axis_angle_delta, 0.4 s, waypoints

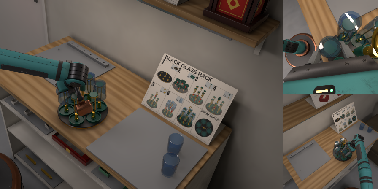R 432 -374 155, 29 54 -79, 88 -48 0, 61. Base. Camera -449 -1083 1064, 73 27 -63, 43 -90 11

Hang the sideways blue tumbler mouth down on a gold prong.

position: 0.0 0.0 -0.1; rotation: 0.33 0.94 0.06 0.1; gripper: 7.6
base: 0.0 0.0 0.0
